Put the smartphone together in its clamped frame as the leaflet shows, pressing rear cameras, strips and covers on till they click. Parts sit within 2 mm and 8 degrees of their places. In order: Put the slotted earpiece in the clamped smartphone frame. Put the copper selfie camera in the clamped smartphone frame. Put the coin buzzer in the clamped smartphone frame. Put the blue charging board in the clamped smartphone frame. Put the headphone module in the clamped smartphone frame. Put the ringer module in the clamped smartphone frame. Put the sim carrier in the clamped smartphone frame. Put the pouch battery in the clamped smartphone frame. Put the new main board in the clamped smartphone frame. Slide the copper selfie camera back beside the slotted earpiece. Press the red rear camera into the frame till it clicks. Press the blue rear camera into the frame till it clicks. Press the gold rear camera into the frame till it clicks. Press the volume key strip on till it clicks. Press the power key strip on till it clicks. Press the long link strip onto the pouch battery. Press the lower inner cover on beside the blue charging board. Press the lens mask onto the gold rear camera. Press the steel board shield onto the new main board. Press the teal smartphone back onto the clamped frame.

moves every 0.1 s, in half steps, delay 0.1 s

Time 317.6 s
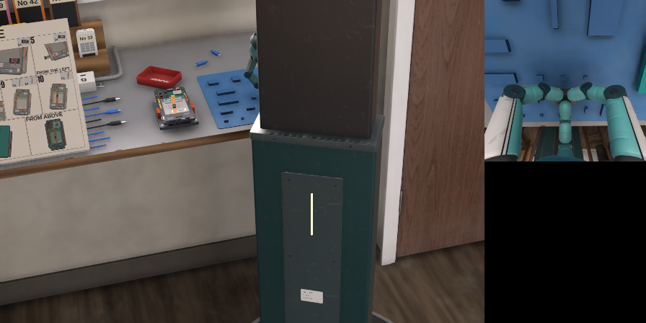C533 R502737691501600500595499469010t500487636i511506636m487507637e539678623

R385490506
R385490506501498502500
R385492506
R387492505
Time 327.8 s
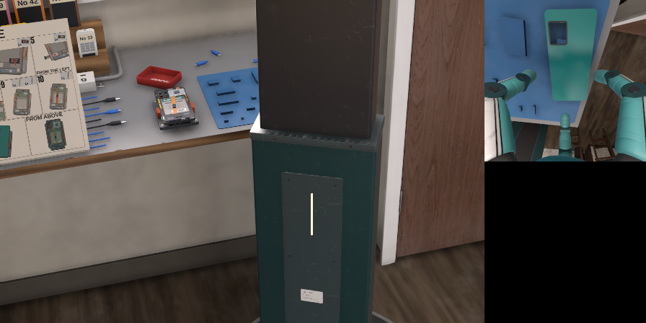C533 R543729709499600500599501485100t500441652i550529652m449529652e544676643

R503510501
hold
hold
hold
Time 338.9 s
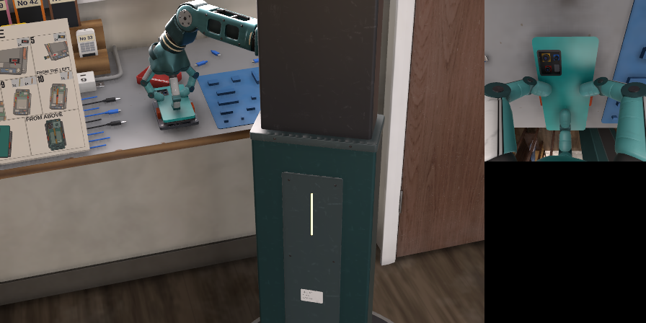C533 R448736680499600501595501469046t500469635i527516635m473516635e519674637

Rt500505499i492495498m508496498
Rt500505499
R505512497t500503500i497498500m503498500
R507500497t500500502i501501502m499501502
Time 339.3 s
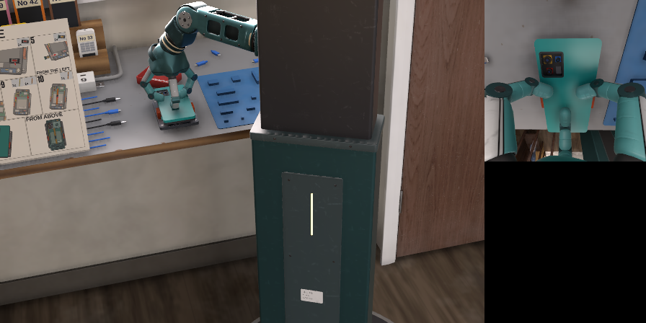C533 R447737681498600501595502469033t500473633i520512632m480512632e519675637

R507492497i503502503m497502503
R505488497t500498502i504502502m496502502
Rt500496502i506503503m494503503
hold
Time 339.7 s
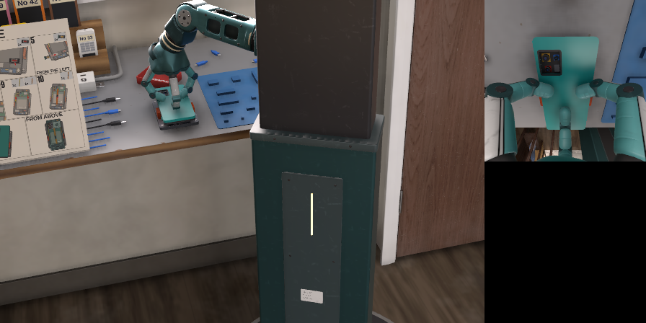C533 R448735680500600500595500469038t500472635i523513635m477513635e520675637

Ri503502501
hold
hold
R500502500
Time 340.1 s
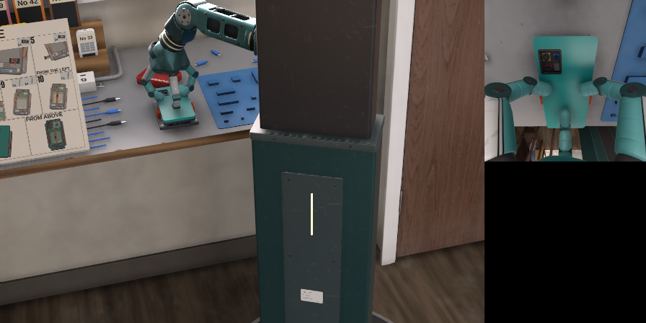C533 R448735680500600500595500469046t500469637i527515636m473516637e520675637

R502506499
hold
hold
R500502500
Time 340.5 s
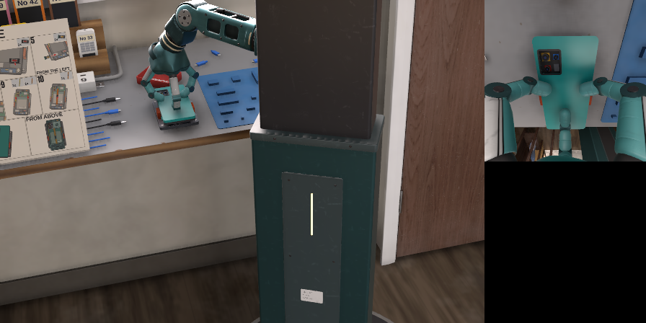C533 R448736680500600500595500469046t500469636i527516636m473516636e520675637

hold
R500500500
R500494500
R500486500t500497503i504502505m495503505
R502472499t500493509i508505512m491505512
R509460496t500486515i510506513m490506513
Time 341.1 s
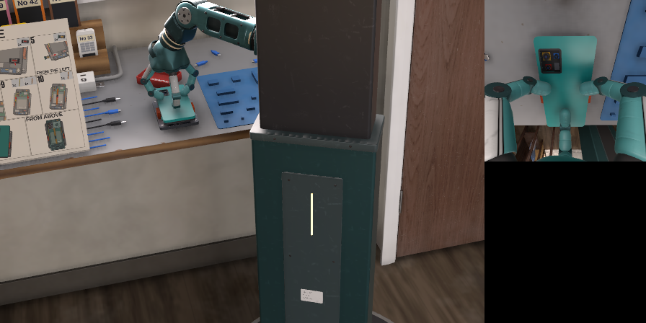C533 R449734680500600500595500469050t500467638i529517639m471517639e520675637

R526452485500502500500t500485512i513507511m488507511
R550450474500506500500t500489507
R569448464499508498500
R580448459499508498500
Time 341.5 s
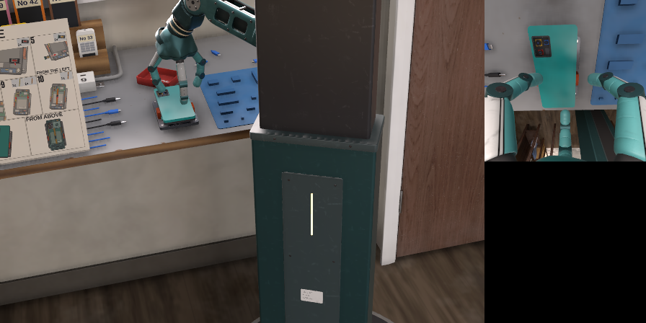C533 R458722675500600500594500466082t500451653i543525652m457525652e528677632

R582450458499508498500
R582452458499510498500t500499500
R577454461499508498500
R569458464499508498500
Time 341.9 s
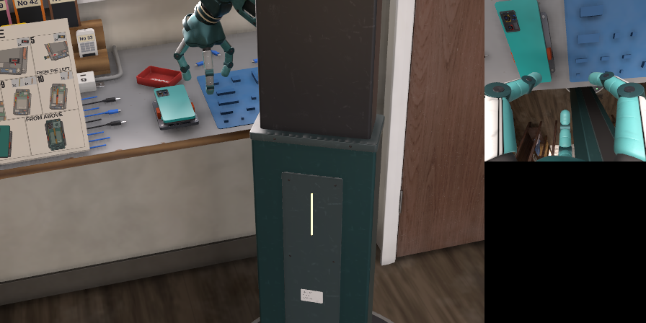C533 R474712666500600501592501460084t500450653i543525652m457525653e541678623

R559464470499506498500
R549472477499506498500
R534480484
R522486490
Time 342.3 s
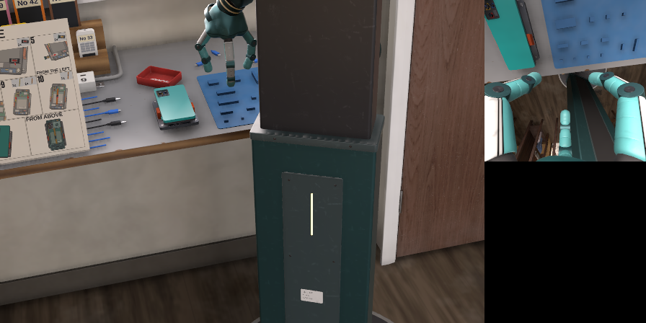C533 R485705661500600500590500457084t500450653i543525652m457525653e548677617

hold
R502498499
R500500500
hold
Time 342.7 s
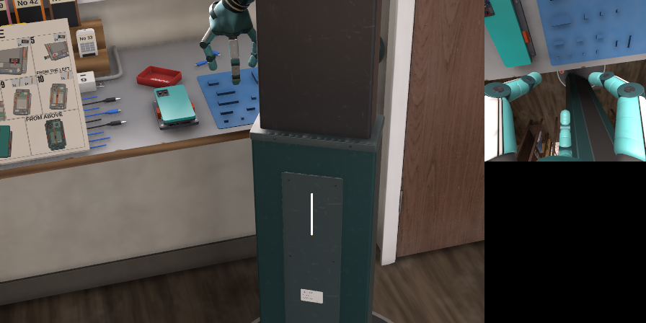C533 R486704660500600500590500457084t500450653i543525652m457525653e548677617

hold
hold
hold
hold
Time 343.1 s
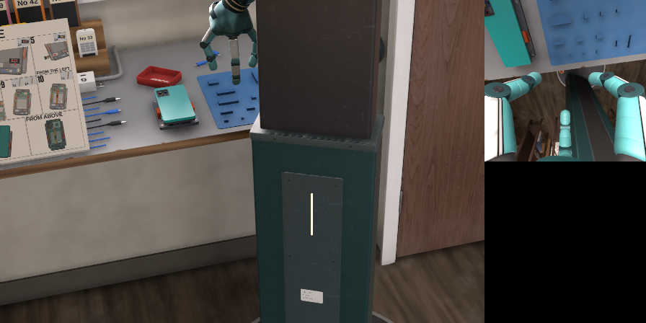C533 R486705660500600500590500457084t500450653i543525652m457525653e548677617

hold
hold
hold
hold
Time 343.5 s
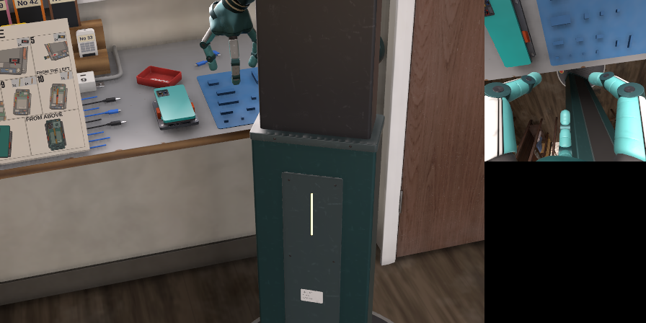C533 R486705660500600500590500457084t500450653i543525652m457525653e548677617

done
